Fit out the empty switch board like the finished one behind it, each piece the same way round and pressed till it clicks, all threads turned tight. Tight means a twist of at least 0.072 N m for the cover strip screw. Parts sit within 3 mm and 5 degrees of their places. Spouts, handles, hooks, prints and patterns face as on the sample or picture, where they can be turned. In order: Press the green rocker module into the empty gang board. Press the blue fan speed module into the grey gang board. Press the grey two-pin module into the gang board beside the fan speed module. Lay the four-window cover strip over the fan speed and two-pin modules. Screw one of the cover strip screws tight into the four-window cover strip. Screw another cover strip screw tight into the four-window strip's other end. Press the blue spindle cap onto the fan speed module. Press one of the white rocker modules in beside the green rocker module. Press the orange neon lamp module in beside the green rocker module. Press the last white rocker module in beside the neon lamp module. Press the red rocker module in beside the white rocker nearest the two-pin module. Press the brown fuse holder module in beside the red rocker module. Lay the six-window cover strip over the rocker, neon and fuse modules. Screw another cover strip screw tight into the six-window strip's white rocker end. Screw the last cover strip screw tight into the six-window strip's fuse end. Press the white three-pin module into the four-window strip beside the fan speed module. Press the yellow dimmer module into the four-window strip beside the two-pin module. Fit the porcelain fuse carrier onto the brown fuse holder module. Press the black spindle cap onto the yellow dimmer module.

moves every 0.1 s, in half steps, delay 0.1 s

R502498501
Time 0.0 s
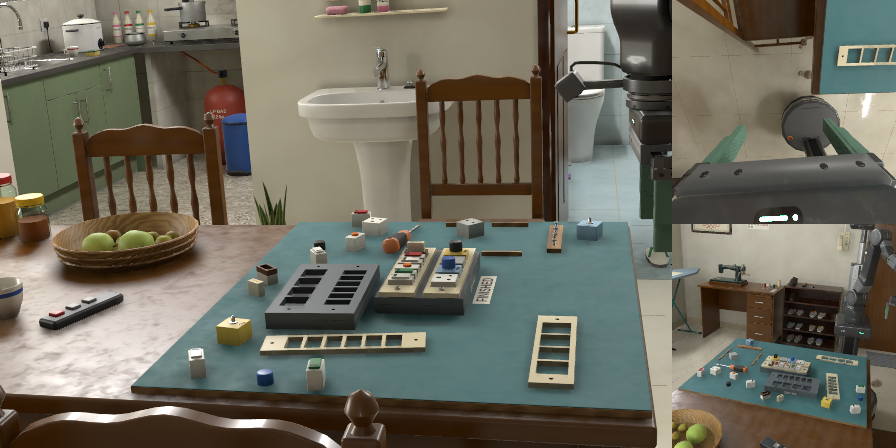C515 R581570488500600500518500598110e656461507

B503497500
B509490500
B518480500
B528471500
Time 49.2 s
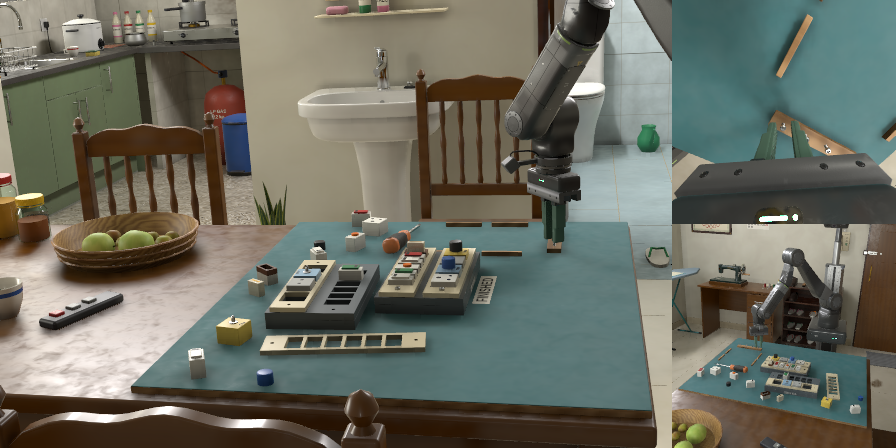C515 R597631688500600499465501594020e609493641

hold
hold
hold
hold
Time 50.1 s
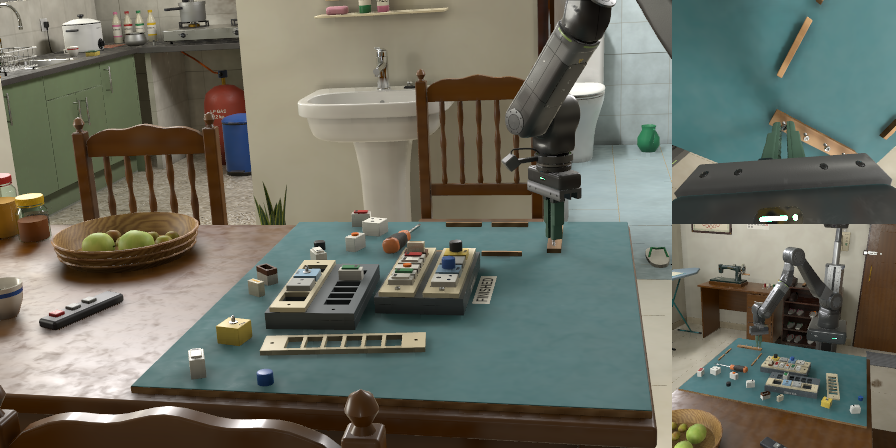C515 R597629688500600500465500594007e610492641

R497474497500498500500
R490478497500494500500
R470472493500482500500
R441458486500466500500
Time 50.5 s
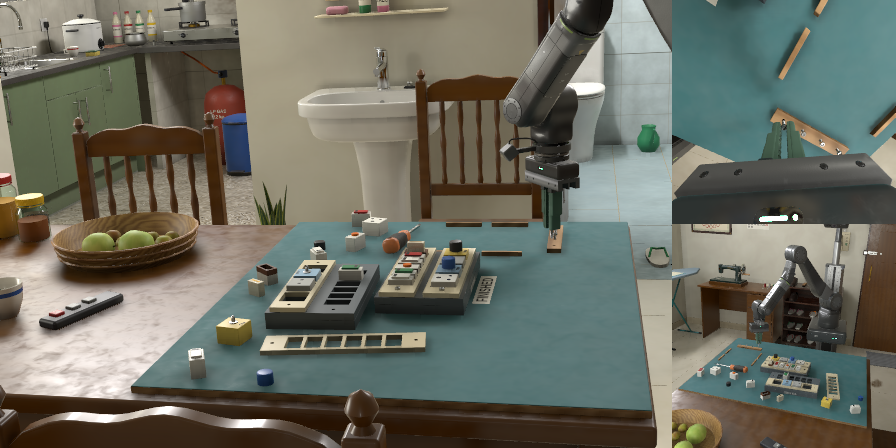C515 R595624687500600500461500592007e611489638

R413450479500452500500
R390456475500440500500
R380470471500434500500
R377486472500432500500
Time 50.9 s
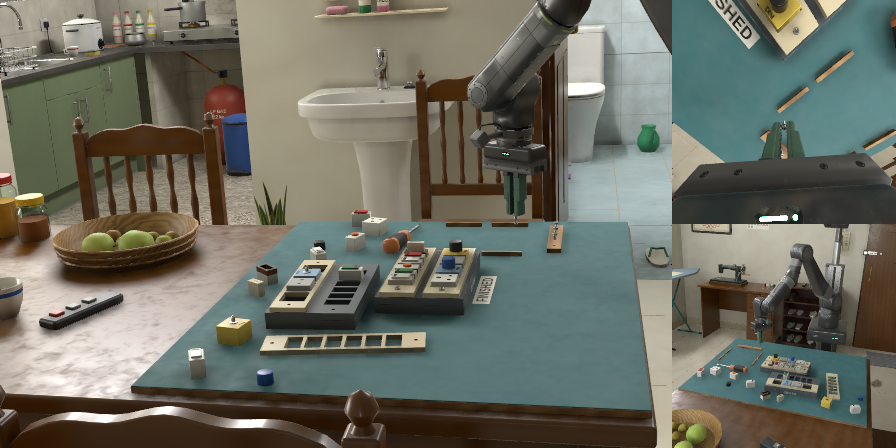C515 R575615683500600500429500571007e605486630

R379496473500432503500
R379500473500432503500
R379498473499432502500
R377498472500432500500
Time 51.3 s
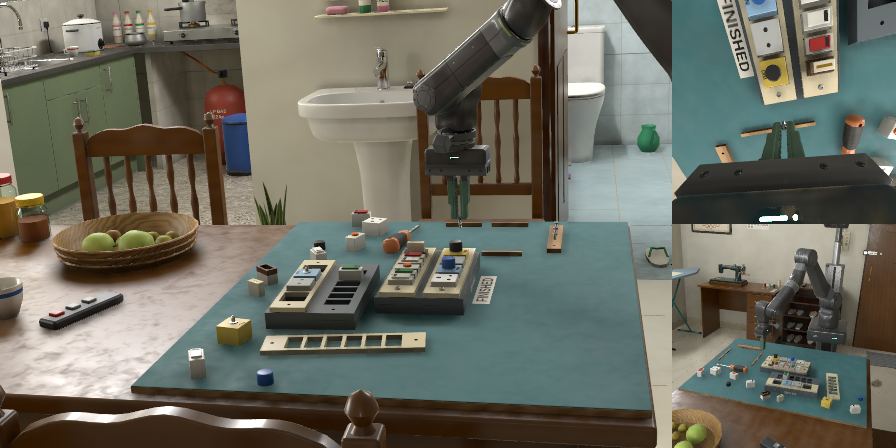C515 R548614677500600500404500527007e592492624

R377498472502432501500
R377498472500432503500
R379498473499432502500
R379498473499432502500
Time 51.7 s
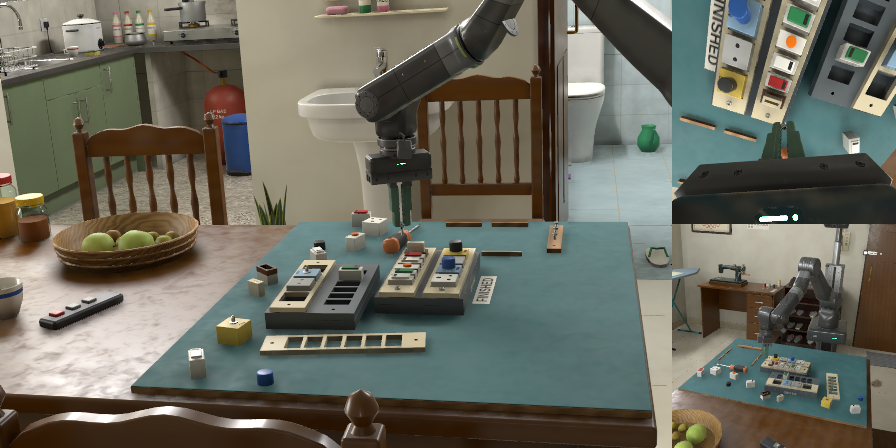C515 R522614671500600500403500476007e579502619

R381498473500432503500
R389498474500436503500
R404504477502446501500
R425514483502458501500
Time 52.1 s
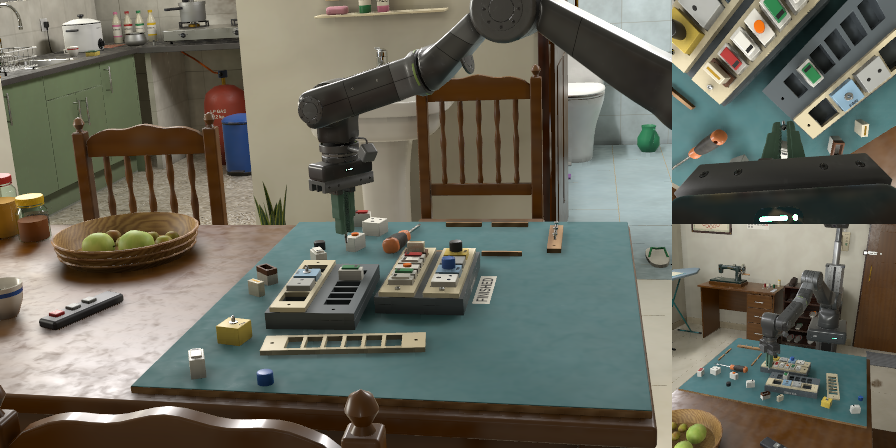C515 R496614665500600499426500433007e567517616

R449518488499472502500
R474518494499484502500
R490512497
R500504497502498501500
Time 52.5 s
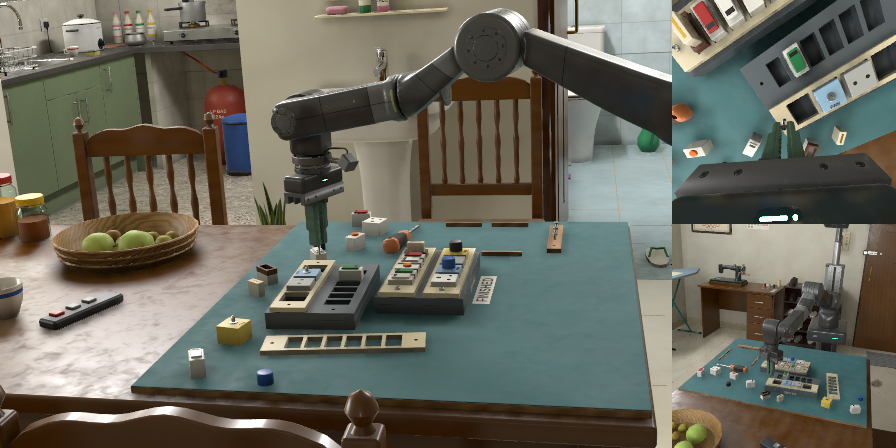C515 R487619663500600499439500420007e560531614

R501498498
hold
hold
R500498500
R499500502
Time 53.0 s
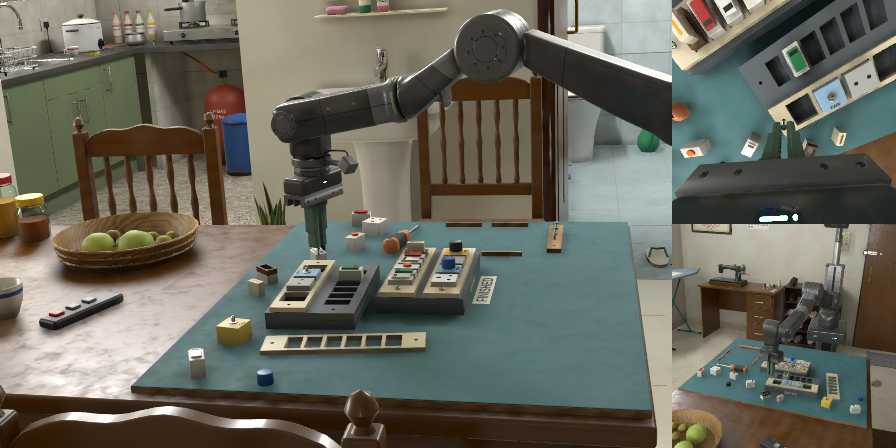C515 R487619663500600500440500420007e560531614

R499508502
R500514500
R501518498
R501516498
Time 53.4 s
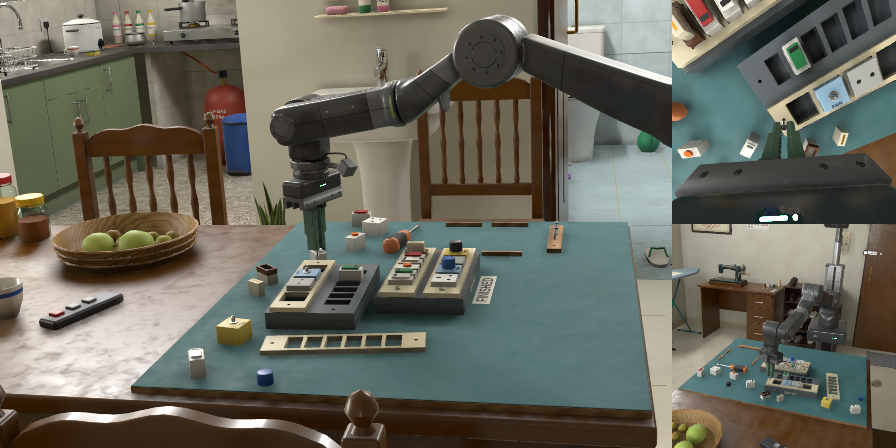C515 R486621664500600500440500420007e560533614

R501514498
R501512498
R501508498
hold
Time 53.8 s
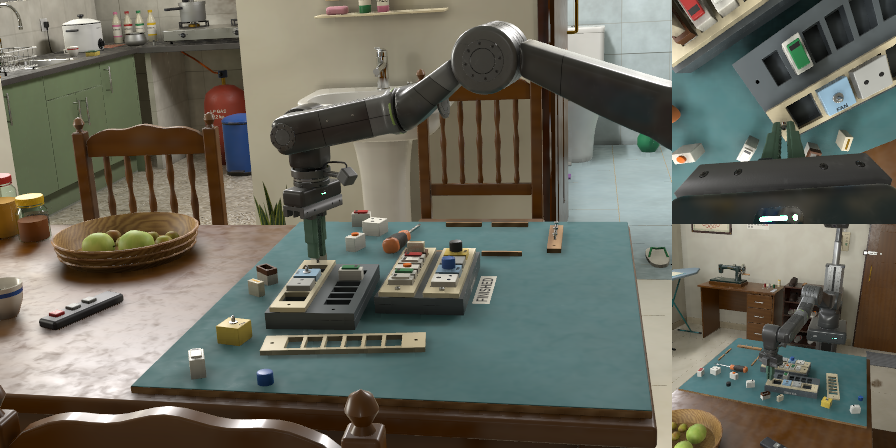C515 R486624664500600500440500420007e559535615

hold
hold
R503502497
R504506498500508500500
R503506497500546500500
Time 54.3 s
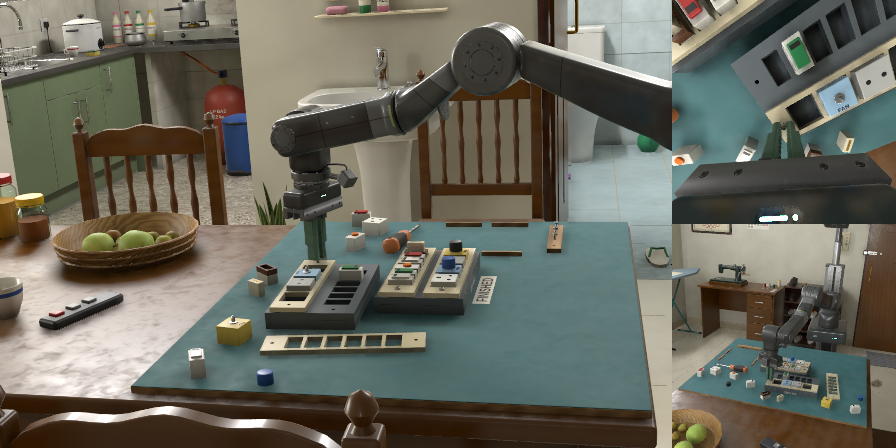C515 R486625664500600500440500420007e559536615

R503502497500586500500
R503502497500608500500
R501502498500612500500
R501502498498612499500
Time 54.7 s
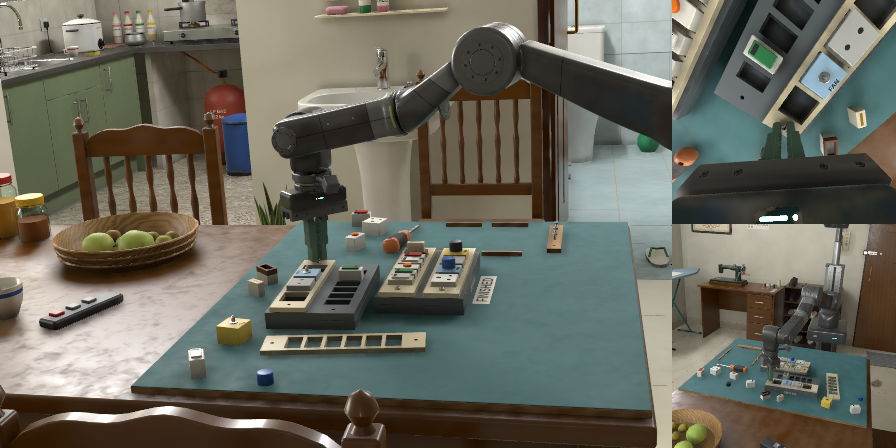C515 R486626664499600500407499462007e559536615

R501502498500612500500
R501502498500612500500
R500502497500612500500
R500502497500612500500
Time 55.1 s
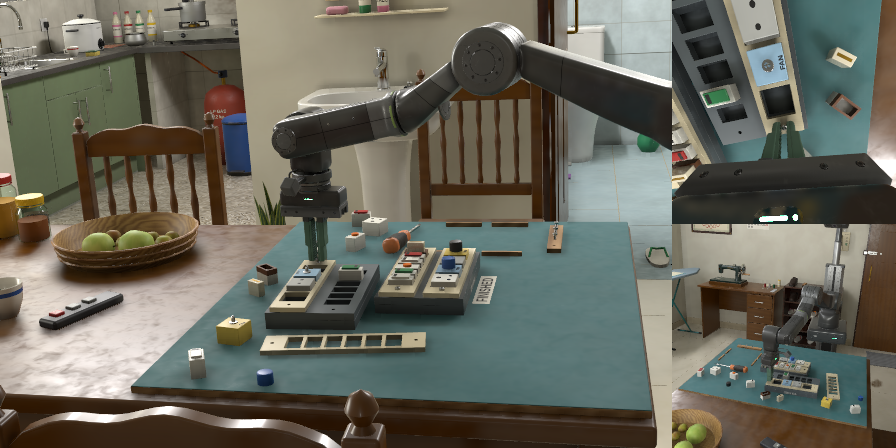C515 R486626664500600500409500542007e559536615

R500502497500612500500
R500502497500612500500
R500502497500612500500
R501502498500614500500
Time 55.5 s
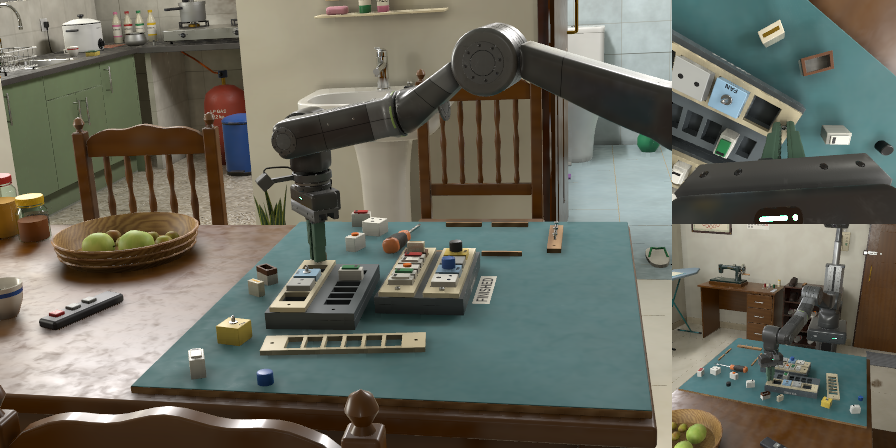C515 R486626664500600500470500595007e559536615

R501502498500614500500
R500502500500612500500
R500502500500612500500
R500502500502612501500
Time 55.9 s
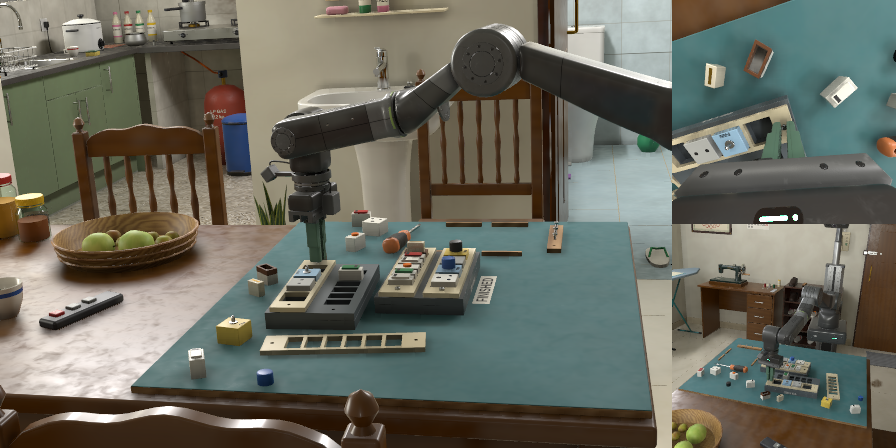C515 R486626663501600500550500587007e559536615

R500502500502612501500
R500502500500612500500
R500502500500612500500
R500502500502612501500
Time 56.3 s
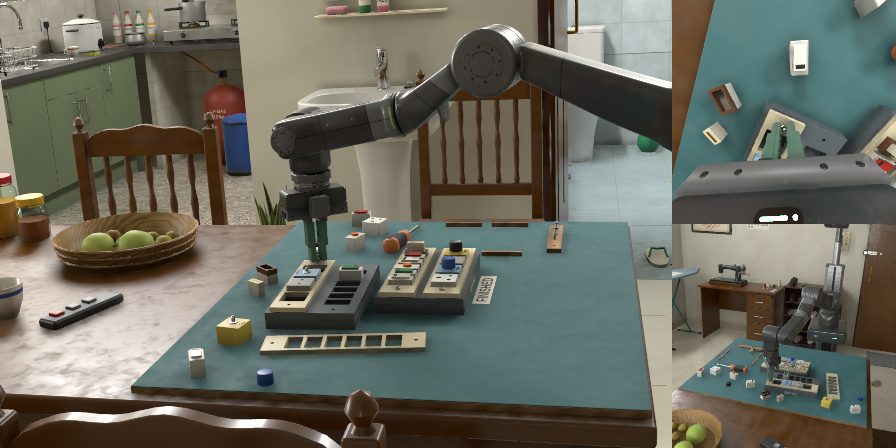C515 R486626663501600500598500522007e559537615

R501502498502614501500
R501502498500614500500
R503502500500612500500
R503502500500612500500
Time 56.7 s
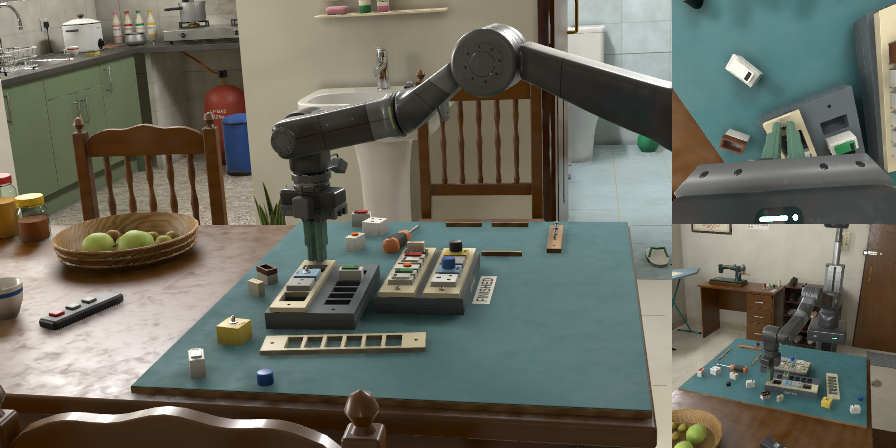C515 R486626663500600500582500443007e559536615

R503502500500612500500
R503502500500612500500
R503500500500604500500
R501500498501566498500
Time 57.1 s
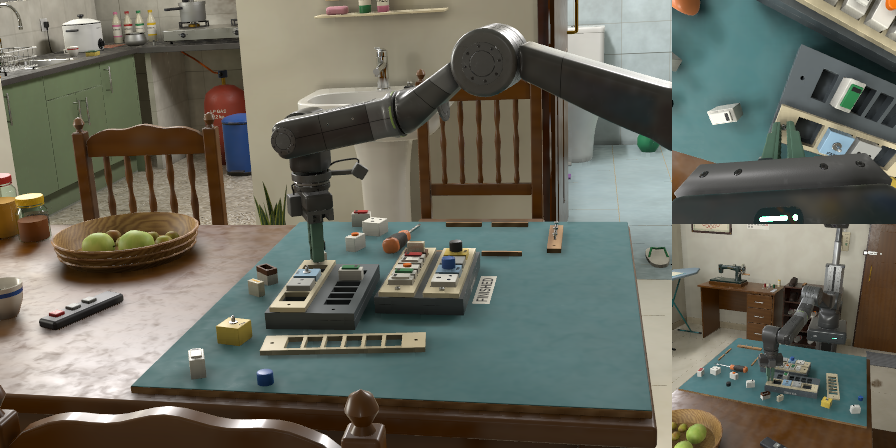C515 R486626664500600500514500401007e559536615

R501500498501526498500
hold
hold
R503500500500500500510
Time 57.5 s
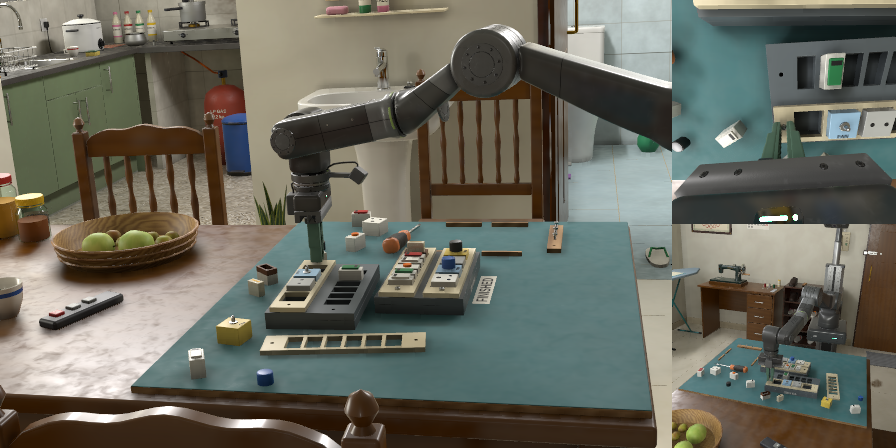C515 R486626664500600500484500401007e559536615

R503500500500500500505
hold
hold
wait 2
R503498497500492500500
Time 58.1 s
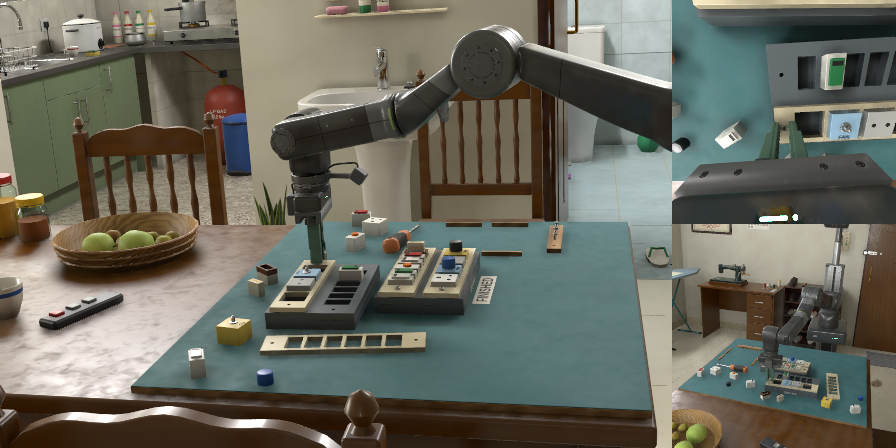C515 R486626664500600500484500401012e559537615

R503498497500454500500
R500498497499412502500
R501498498499392502500
R503498500500390500500
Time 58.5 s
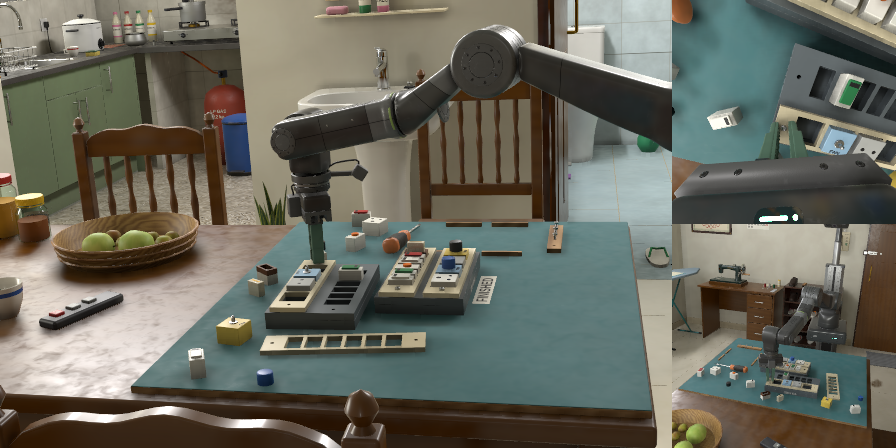C515 R486626664500600499527499404012e559537615

R501496498502390501500
R500498497500388500500
R501498498500388500500
R503500497500388500500
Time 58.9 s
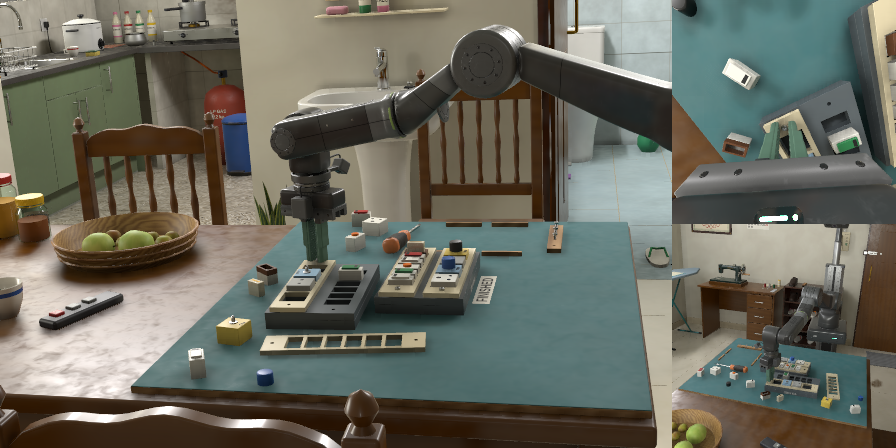C515 R486626664501600500589499455012e559537615

R503496497500388500500
R501498498500390500500
R503498500500390500500
R503498500500388500500
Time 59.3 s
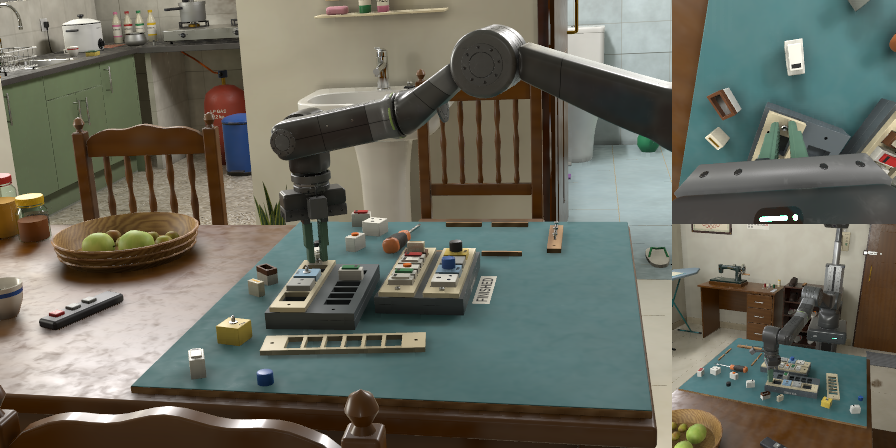C515 R486626664500600500594499535012e559536615

R501498498499388502500
R501498498500388500500
R501498498500390500500
R503498497500390500500
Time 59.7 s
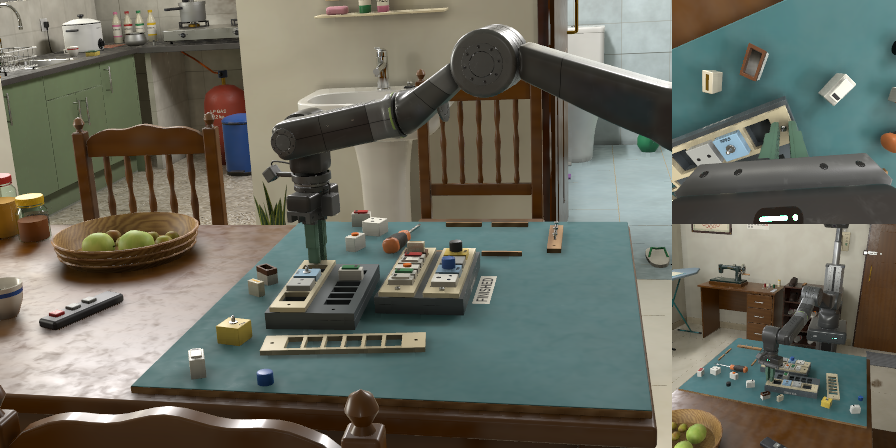C515 R486626664500600500537500593012e559536615

R501498498500388500500
R501498498500388500500
R501498498500388500500
R501498498499388502500
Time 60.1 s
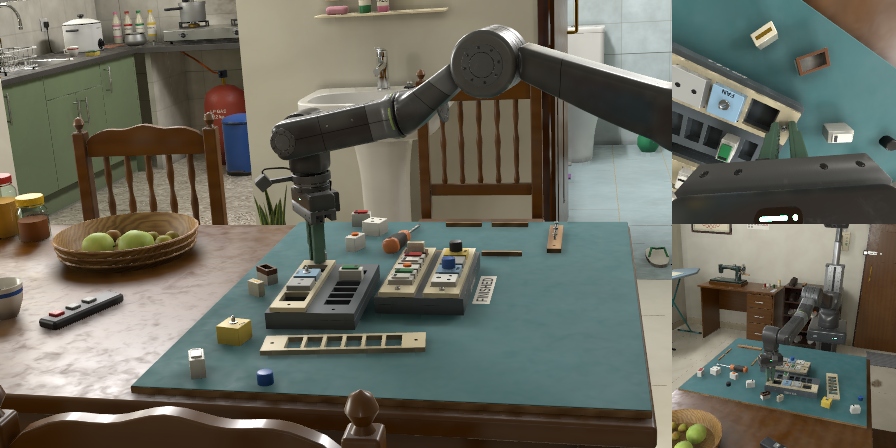C515 R486626664500600500457500590012e559537615

R501498498500390503500
R503498497502390501500
R503496497500388500500
R501498498500388500500
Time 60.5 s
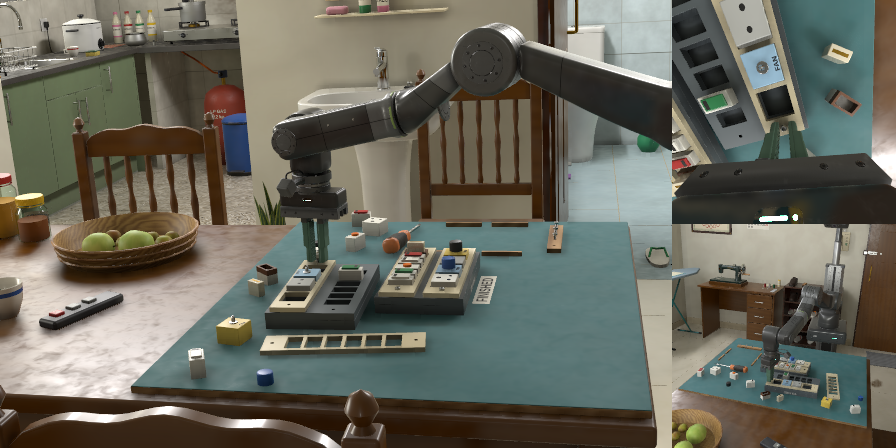C515 R486626663500600500404500529012e559536615

R503500500500390500500
R501498498502390501500
R501498498502388501500
R501498498500396500500
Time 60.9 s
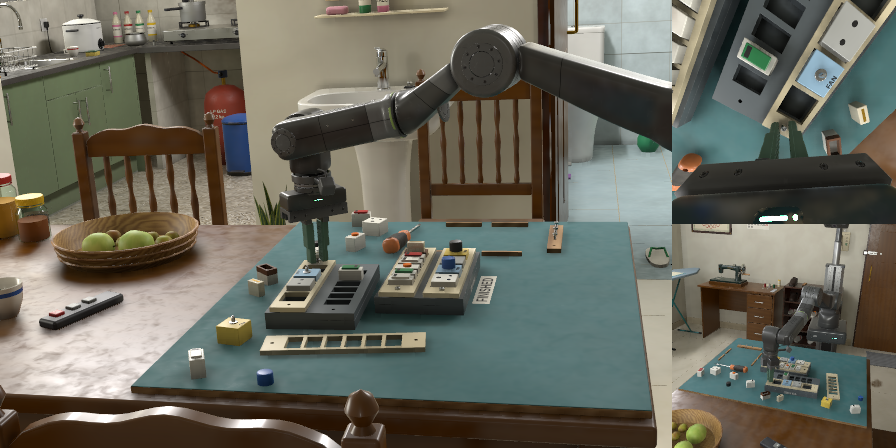C515 R486626664500600500414500450012e559536615

R501498498500434500500
hold
hold
R503498497500500500500
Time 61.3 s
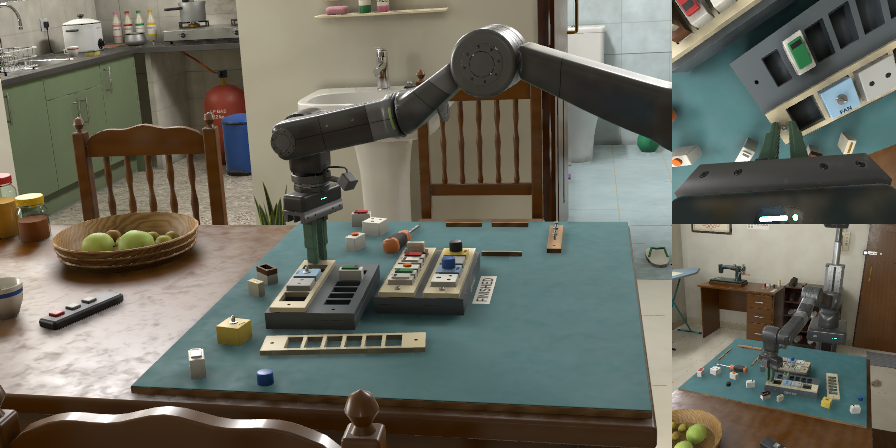C515 R486626664500600500440500420012e559536615

hold
R501498498500500500488
hold
R504496498500508500500
R503496497500546500500
R501496498500588500500
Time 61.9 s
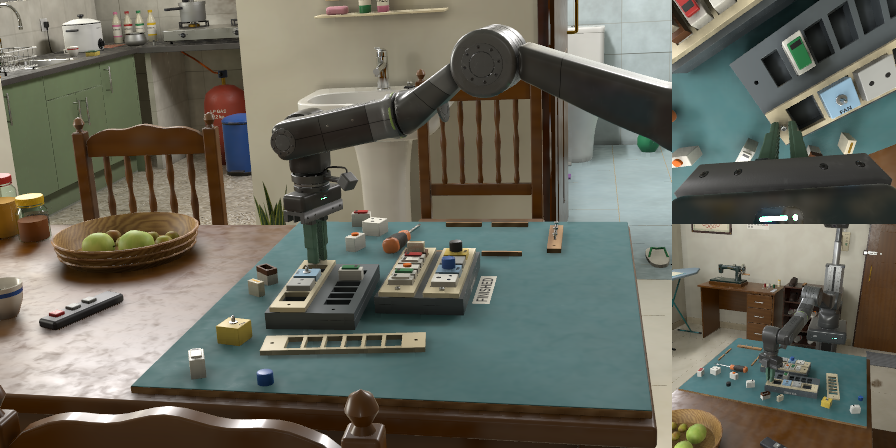C515 R486626664500600500438500421012e559536615

R501498498500608500500
R501498498500610500500
R501498498500610500500
R501498498500612500500
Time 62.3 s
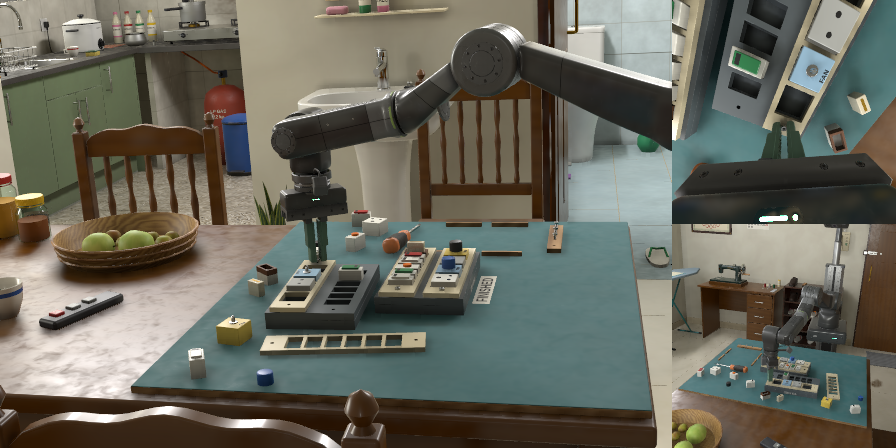C515 R486626663500600500402500482008e559536615

R501498498500612500500
R501498498500612500500
R501498498501612498500
R501498498501610498500
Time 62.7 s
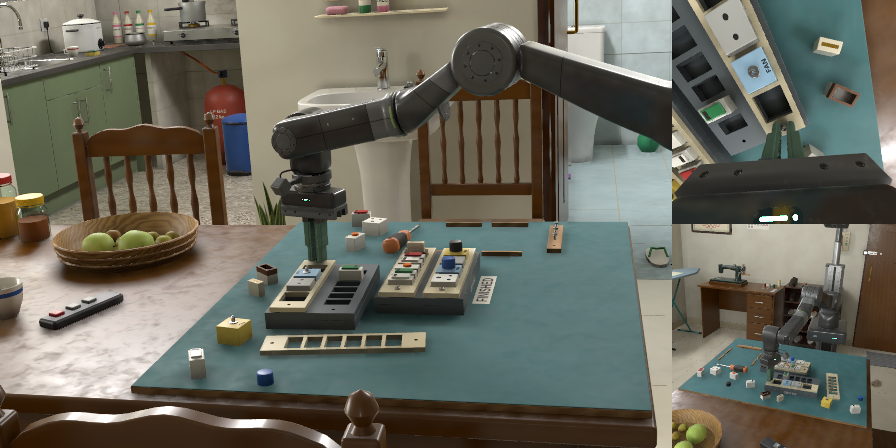C515 R486626663500600500420500560008e559536615

R501498498500610500500
R501498498500612500500
R503498497500612500500
R503498497500612500500
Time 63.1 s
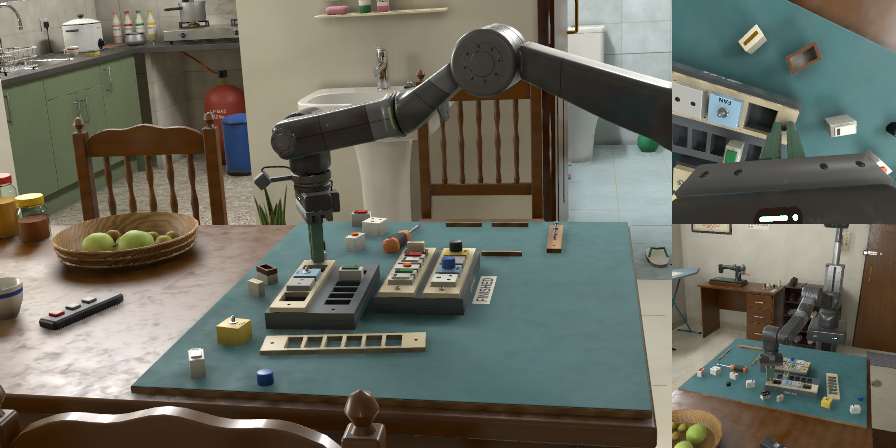C515 R486626664500600500490500600008e559536615

R503498497500610500500
R503496497500610500500
R503496497500612500500
R503496497500612500500
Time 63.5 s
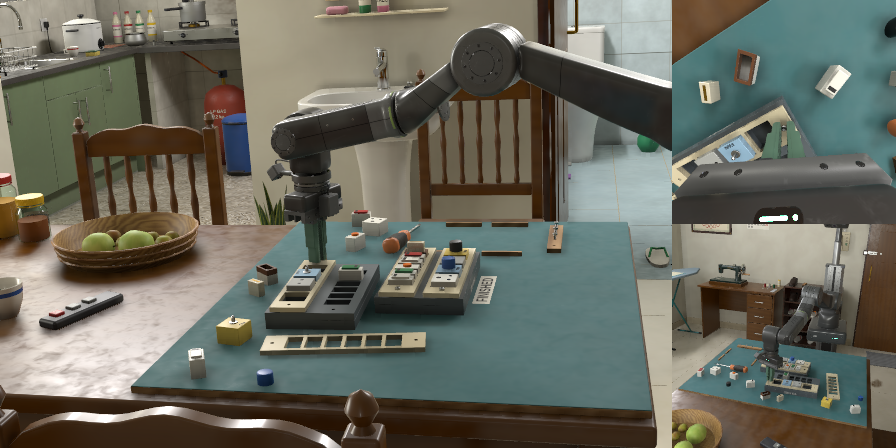C515 R486626664500600500567500575008e559536615

R503496497500612500500
R503496497500612500500
R503496497500610500500
R503496497500610500500
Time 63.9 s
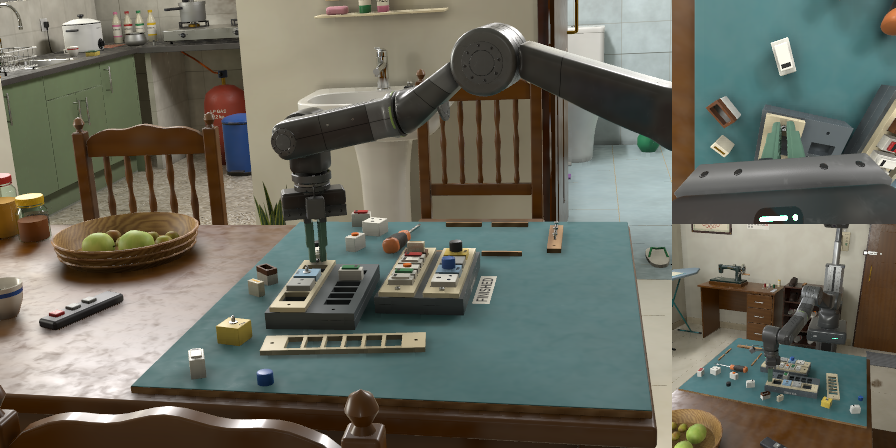C515 R486626664500600500600500501008e559536615

R503496497500612500500
R503496497500612500500
R503496497500612500500
R501496498500612500500
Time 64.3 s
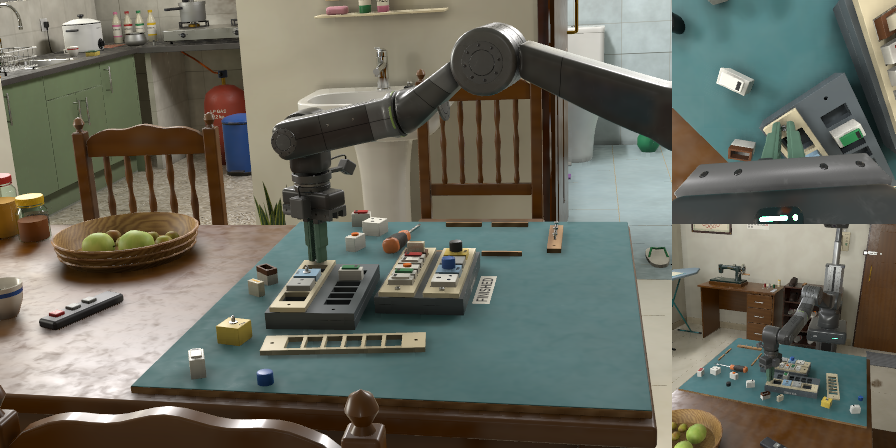C515 R486626664500600500568500427008e559536615

R501496498500610500500
R501496498500602500500
R501496498500566500500
hold
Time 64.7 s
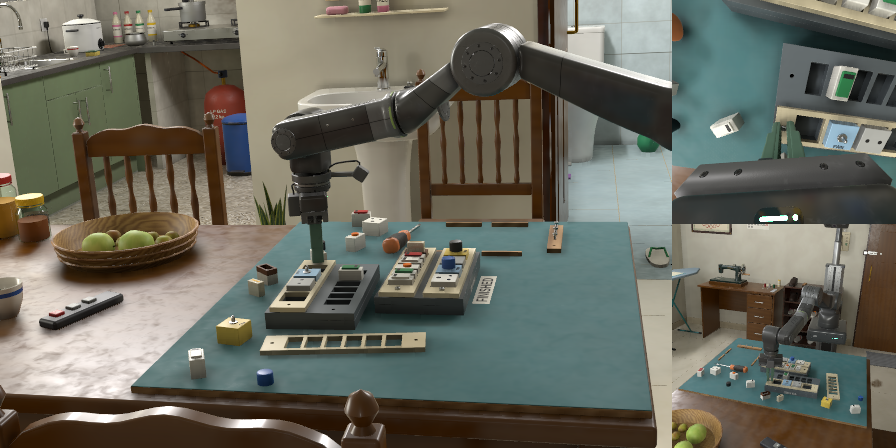C515 R486626664500600500495500400008e559536615

R501496498500504500500
hold
R501496498500500500510
R501496498500500500505
hold
